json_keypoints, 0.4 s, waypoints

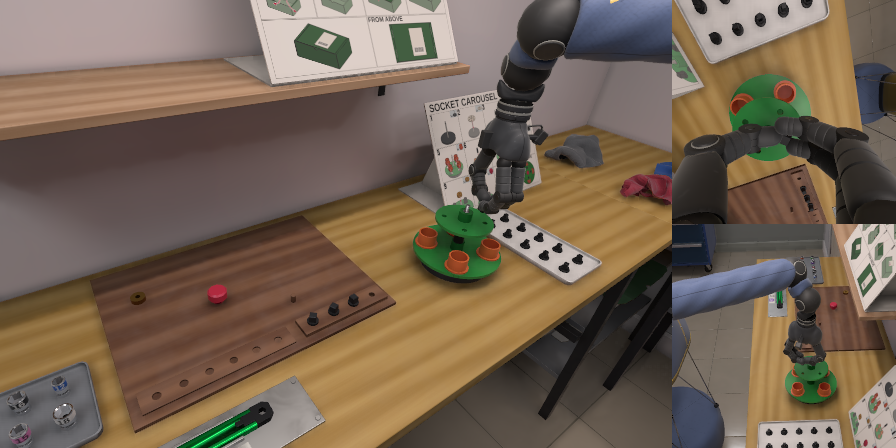R 728 -305 160, -5 5 -100, -95 31 6, 0, tips 0 -14 159, 15 -1 156, -15 13 162. Base. Camera 262 327 574, 71 -43 -55, -48 -87 6
{"arm": {"points": [733.9, -310.2, 280.2, 737.5, -307.6, 159.8, 718.5, -301.5, 161.1], "thumb": [0.0, -13.7, 159.4], "index": [15.2, -1.2, 155.9], "middle": [-15.2, 13.5, 162.0]}, "base": [0.0, 0.0, 0.000]}

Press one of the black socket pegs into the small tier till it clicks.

{"arm": {"points": [733.4, -328.9, 260.0, 736.8, -327.2, 139.6, 717.8, -321.0, 140.9], "thumb": [0.0, 1.1, 149.5], "index": [15.2, -4.1, 153.9], "middle": [-15.2, -6.4, 151.0]}, "base": [0.0, -0.1, 0.000]}
